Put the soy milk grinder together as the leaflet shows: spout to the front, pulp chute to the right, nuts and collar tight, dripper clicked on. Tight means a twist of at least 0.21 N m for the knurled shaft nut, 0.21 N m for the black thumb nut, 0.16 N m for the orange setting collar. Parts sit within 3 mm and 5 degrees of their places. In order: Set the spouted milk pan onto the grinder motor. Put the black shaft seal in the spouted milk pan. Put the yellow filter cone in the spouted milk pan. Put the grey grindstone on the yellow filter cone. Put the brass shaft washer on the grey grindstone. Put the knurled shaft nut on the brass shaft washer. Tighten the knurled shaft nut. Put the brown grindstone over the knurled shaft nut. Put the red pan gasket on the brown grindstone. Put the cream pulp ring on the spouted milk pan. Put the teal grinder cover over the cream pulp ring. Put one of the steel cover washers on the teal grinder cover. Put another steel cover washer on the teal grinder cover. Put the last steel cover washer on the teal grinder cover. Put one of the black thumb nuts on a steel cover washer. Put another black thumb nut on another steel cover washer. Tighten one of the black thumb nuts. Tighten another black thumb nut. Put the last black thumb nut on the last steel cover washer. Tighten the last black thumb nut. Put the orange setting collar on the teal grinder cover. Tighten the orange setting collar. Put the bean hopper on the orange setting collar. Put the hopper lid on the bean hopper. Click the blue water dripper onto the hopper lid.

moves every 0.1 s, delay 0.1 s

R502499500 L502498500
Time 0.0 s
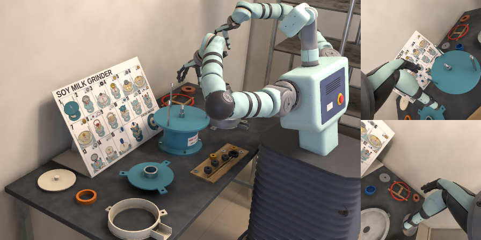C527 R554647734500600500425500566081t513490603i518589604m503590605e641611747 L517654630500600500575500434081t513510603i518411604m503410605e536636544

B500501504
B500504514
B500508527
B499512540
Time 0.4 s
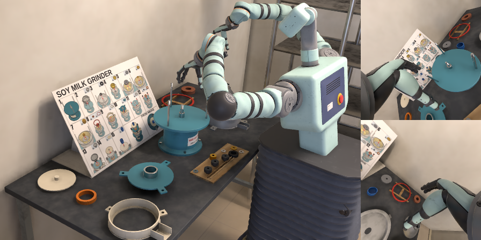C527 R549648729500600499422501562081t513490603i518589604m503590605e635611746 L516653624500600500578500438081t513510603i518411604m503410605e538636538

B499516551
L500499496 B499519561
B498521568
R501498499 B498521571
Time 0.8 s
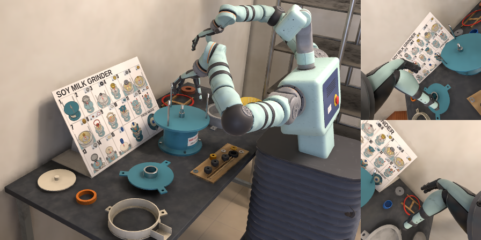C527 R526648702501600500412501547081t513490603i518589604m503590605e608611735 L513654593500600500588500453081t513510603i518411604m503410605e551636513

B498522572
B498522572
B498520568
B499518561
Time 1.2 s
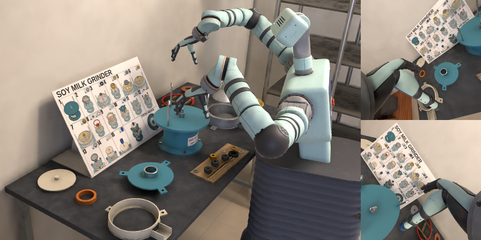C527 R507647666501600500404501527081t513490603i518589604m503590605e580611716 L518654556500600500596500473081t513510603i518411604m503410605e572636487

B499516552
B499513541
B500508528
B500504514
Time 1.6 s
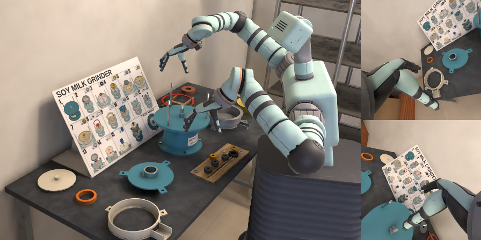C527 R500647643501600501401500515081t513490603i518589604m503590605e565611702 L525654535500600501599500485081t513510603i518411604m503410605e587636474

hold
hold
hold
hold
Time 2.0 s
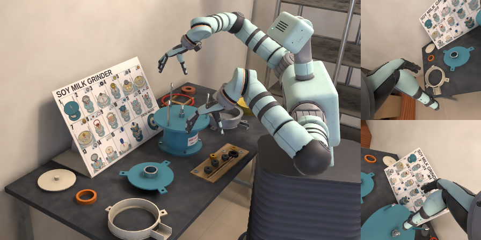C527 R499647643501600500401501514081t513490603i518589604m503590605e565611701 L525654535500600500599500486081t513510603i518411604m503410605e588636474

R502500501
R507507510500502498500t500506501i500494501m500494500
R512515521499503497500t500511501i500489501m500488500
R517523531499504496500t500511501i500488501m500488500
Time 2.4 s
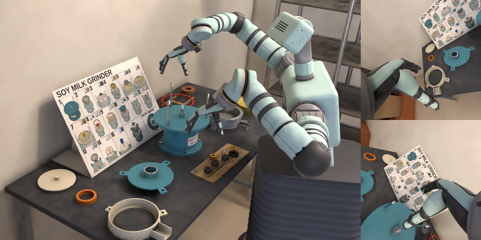C527 R502651646503600500401503516075t513495604i518583606m503584605e567613705 L525654535500600500599500486081t513510603i518411604m503410605e588636474

R521529537499505496500t500512500i500489500m500488500
R523531539499504496500t500511500i500489500m500488500
R523531539499504495500t500503500i500499500m500499500
R523531539499504495500t501518498i500489499m500494499
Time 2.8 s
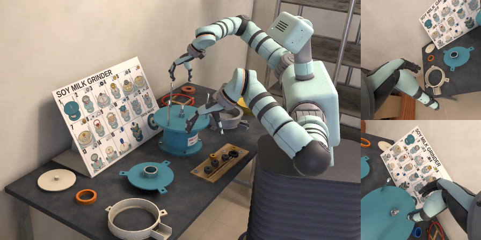C527 R511665663509600498403509523051t513507605i518570606m503571605e576619718 L525654535500600500599500486081t513510603i518411604m503410605e588636474

R523531539499504496500t500504500i500497500m500496500
R522531539499504496500t500503500i500496500
R523531539499504495500i500501500
R523531539499504496500
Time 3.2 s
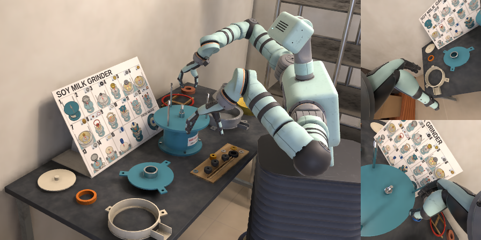C527 R520680681515599495405516528041t513513605i518566606m504567605e590625729 L525654535500600500599500486081t513510603i518411604m503410605e588636474

R522531539499504496500t500499500
R523532539499504496500
R523532539499504496500
R523531538499504496500
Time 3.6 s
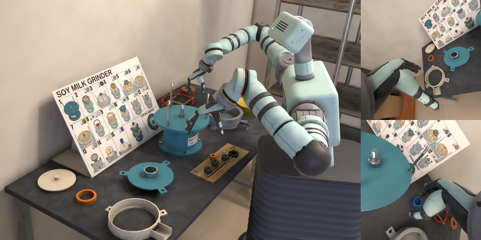C527 R530694698520598492408522534042t513512605i518567605m504567605e604629734 L525654535500600500599500486081t513510603i518411604m503410605e588636474

R522531538499504496500
R522531539499504496500
R523531539498504497500
R523531539498504497500
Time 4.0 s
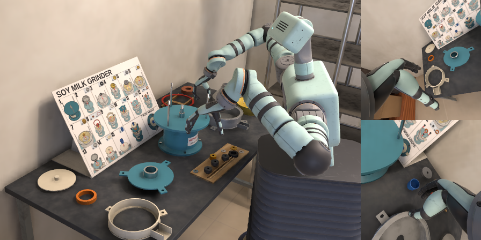C527 R539709715525596489412528538042t513512605i518567605m503567605e613631736 L525654535500600500599500486081t513510603i518411604m503410605e588636474

R522530538499505496500
R518525532499505496500
R514519523499504497500
R508510512
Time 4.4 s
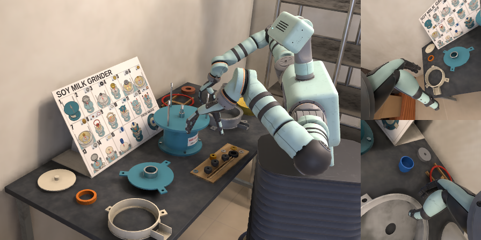C527 R547721729530594484416534543042t513512605i518567605m503567605e616632737 L525654535500600500599500486081t513510603i518411604m503410605e588636474

hold
R501498500500500500500
hold
hold
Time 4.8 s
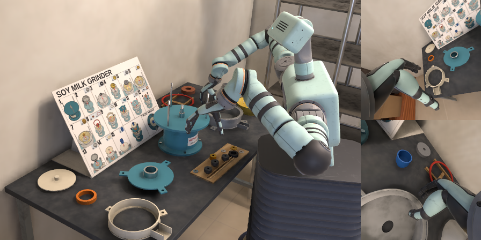C527 R547721731530594484417534544042t513512605i518567605m504567605e616632737 L525654535500600500599500486081t513510603i518411604m503410605e588636474

hold
hold
R501498499
R501497498
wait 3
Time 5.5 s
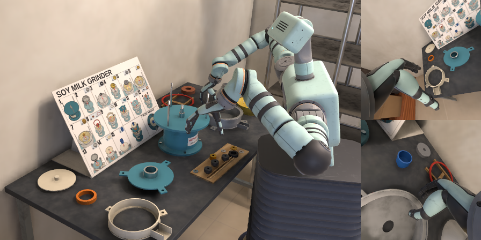C527 R547721730530594484417534544042t513512605i518567605m503567605e616632737 L525654535500600500599500486081t513510603i518411604m503410605e588636474

R500512500
R500526501
R500527501
R501520500
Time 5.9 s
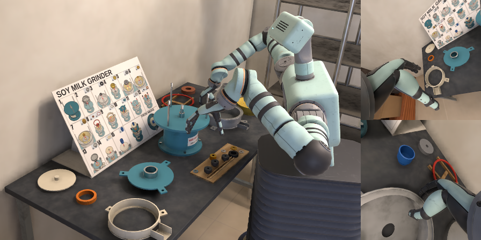C527 R547730730530594484417534543042t513512605i518567605m504567605e612636737 L525654535500600500599500486081t513510603i518411604m503410605e588636474

R501510500
R501502499
hold
Rt500503500i500497500m500497500
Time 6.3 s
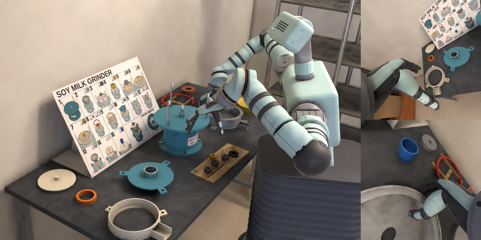C527 R547733730530594484417534544042t513512605i518567605m504567605e611637737 L525654535500600500599500486081t513510603i518411604m503410605e588636474

Rt500505500i500495500m500495500
Ri500495500m500495500
Rt500505500i500495500m500495500
Rt500504500i500495500m500495500
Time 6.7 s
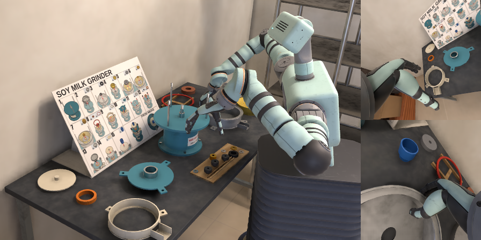C527 R547733730530594484417534544032t513517605i518561605m504561605e611637737 L525654535500600500599500486081t513510603i518411604m503410605e588636474

Rt500504500i500495500m500495500
Rt500504500i500495500m500495500
Rt500504500i500495500m500495500
Rt499505500i500495500m500495500
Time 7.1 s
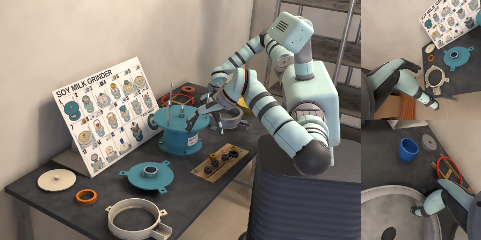C527 R547733730530594484417534544021t513521605i518555605m504555605e611637737 L525654535500600500599500486081t513510603i518411604m503410605e588636474

Rt499505500i500495500m500495500
Rt500505500i500495500m500495500
Rt500505500i500494500m500495500
Rt500505500i500494500m500499500
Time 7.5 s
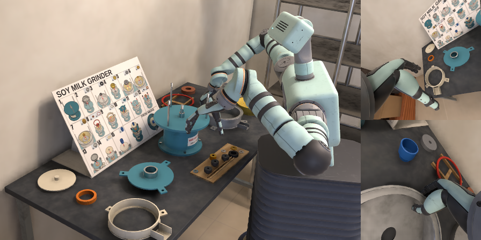C527 R547733730530594484417534544010t513527605i518550606m504550606e611637737 L525654535500600500599500486081t513510603i518411604m503410605e588636474

Rt500505500i500500499
Rt500505500i500501499
Rt501508497i499492497m500496498
Rt503522490i499480493m500490496
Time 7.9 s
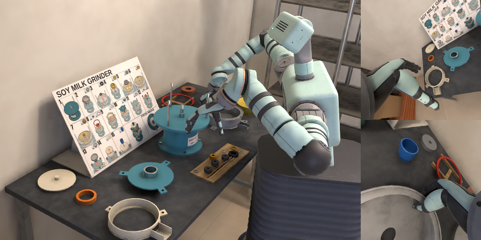C527 R547733730530594484417534544006t513531605i518549605m504550606e611637737 L525654535500600500599500486081t513510603i518411604m503410605e588636474

Rt505533480i498472486m501485493
Rt505534478i499471483m501485492
Rt505532480i501471483
Rt504531480
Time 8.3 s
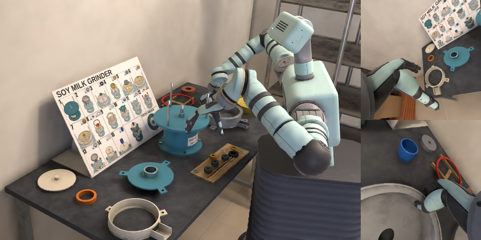C527 R547733731529594485416533544000t515535603i518546605m507547605e611637737 L525654535500600500599500486081t513510603i518411604m503410605e588636474

hold
hold
R501487499
R501474499
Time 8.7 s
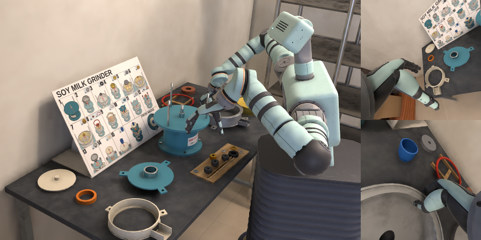C527 R547731731529594485416533544000t514535603i518546605m508547605e612636737 L525654535500600500599500486081t513510603i518411604m503410605e588636474

R500465499
R499458498
R498452496i498473484m497486492
R495449494
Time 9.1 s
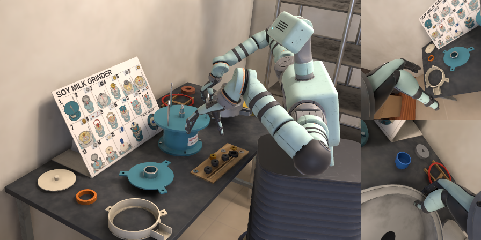C527 R547715730529595485416532544000t514536603i518546605m506547605e619630736 L525654535500600500599500486081t513510603i518411604m503410605e588636474

R492449491
R489448488i498473483m503489494
R486450483
R483453480499500499500
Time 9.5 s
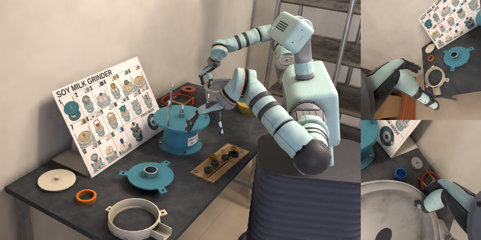C527 R542694725529595485416532544000t515535603i518546605m505546604e621627735 L525654535500600500599500486081t513510603i518411604m503410605e588636474

R480457477
R478459474500500499500t502531480m498488493e472496498
R475463472
R474465470500500500500
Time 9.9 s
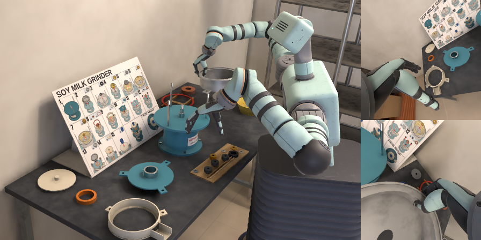C527 R532677714528595486416532544000t514535603i518546605m503546604e611626735 L525654535500600500599500486081t513510603i518411604m503410605e588636474

R473469468m501489495
R472472468
R471474467499500500500
R470476466
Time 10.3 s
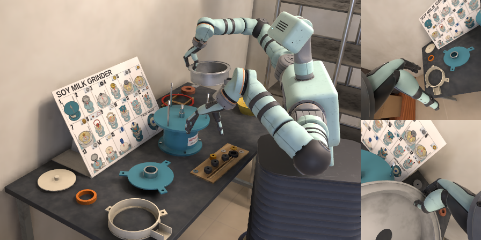C527 R520665700527595486416531544000t514535603i518546605m502545604e594623730 L525654535500600500599500486081t513510603i518411604m503410605e588636474

R470478465
R470480464500500500500
R469483464
R469485465t502531481i498472483m502490495
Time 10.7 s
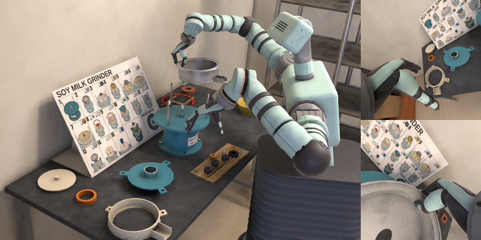C527 R506658684527595487416530545000t514535603i518546605m502545604e577620719 L525654535500600500599500486081t513510603i518411604m503410605e588636474

R469489465500500501500
R472493467
R481502477
R490510488
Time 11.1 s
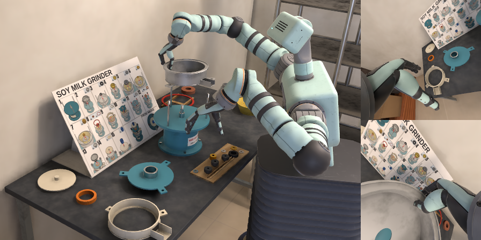C527 R494656670526596488415528545000t514535603i517546605m502545604e565618707 L525654535500600500599500486081t513510603i518411604m503410605e588636474

R497516497499499500500t501531481i498472482
R501516501
R502509501
R502501501
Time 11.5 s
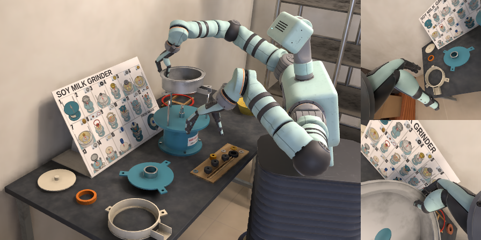C527 R492663669525596488415528544000t514535603i518545605m502545604e563622707 L525654535500600500599500486081t513510603i518411604m503410605e588636474

hold
R501497500
hold
R502497501499498499500t500531480
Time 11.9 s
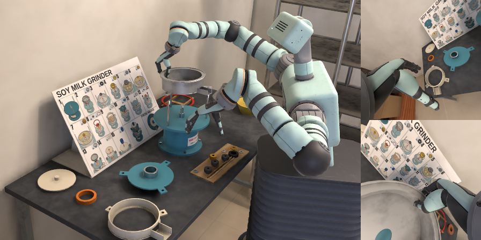C527 R492664669525596488415528544000t514535603i518545605m502545604e563622707 L525654535500600500599500486081t513510603i518411604m503410605e588636474

R502497502501495501500
R502497502502494502500
R503497502501494501500
R502500501500496500500
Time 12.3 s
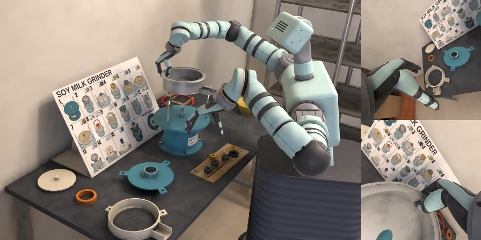C527 R493664669522597493410523538000t513535603i518545605m502545604e565622709 L525654535500600500599500486081t513510603i518411604m503410605e588636474

R502504500
R502503500
hold
hold
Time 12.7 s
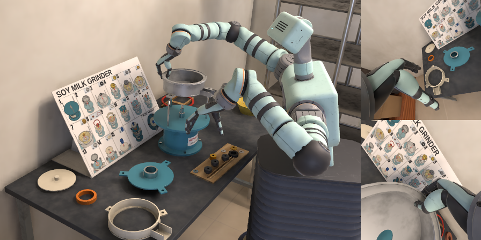C527 R493666669522597493410523537000t513535603i518545605m502545604e565623709 L525654535500600500599500486081t513510603i518411604m503410605e588636474

hold
hold
Rt501530481m502489494
R502497501
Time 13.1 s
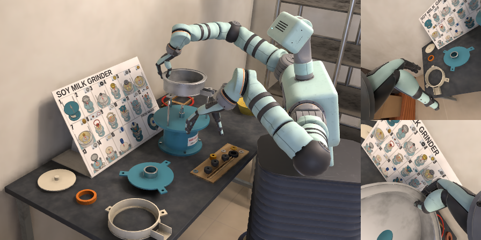C527 R493666669522597493410523537000t513535603i518545605m501545604e565623709 L525654535500600500599500486081t513510603i518411604m503410605e588636474

hold
hold
hold
R502496500500503499500
R501496500501505500500
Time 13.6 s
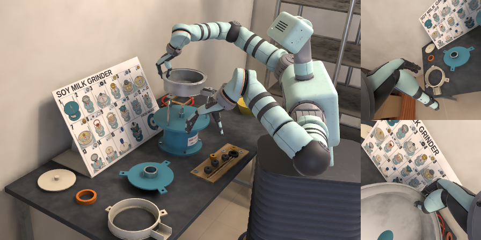C527 R493666670522597493410523537000t512535603i518545605m501545604e565623709 L525654535500600500599500486081t513510603i518411604m503410605e588636474

R501497500501504500500
hold
hold
R502497500499499498500
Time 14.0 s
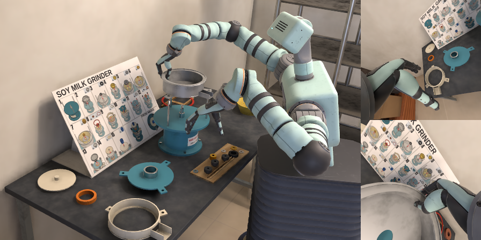C527 R493666670520598494412521542000t512535603i517545605m501545604e564623709 L525654535500600500599500486081t513510603i518411604m503410605e588636474

R502498500t500531481i498472482
R502500500
R502503500
R502505500m503489493
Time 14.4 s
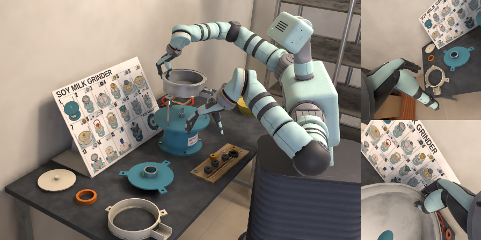C527 R493667669521598494411522541000t512535603i517545605m501545604e564623709 L525654535500600500599500486081t513510603i518411604m503410605e588636474

R501505501
R501505501
R502504500m500490495
R502501500
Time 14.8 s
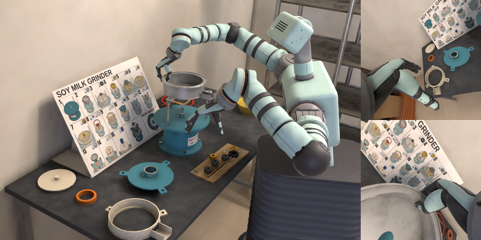C527 R493670669521598494412522541000t511535603i517544605m505545604e564625709 L525654535500600500599500486081t513510603i518411604m503410605e588636474

hold
hold
R502492501
R502487501
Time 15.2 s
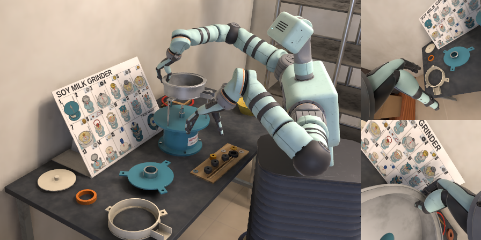C527 R493670669521597493412522541000t511535603i517544605m505545604e564625709 L525654535500600500599500486081t513510603i518411604m503410605e588636474

R501484500
R501485500t503531481
R502490500
hold
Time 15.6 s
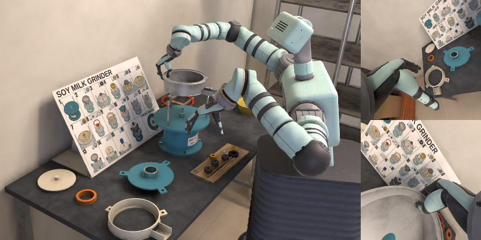C527 R493666669521598493411522541000t510535603i517544605m505546604e564622709 L525654535500600500599500486081t513510603i518411604m503410605e588636474

hold
hold
R501496501501503499500
R501495501502506499500t505530482
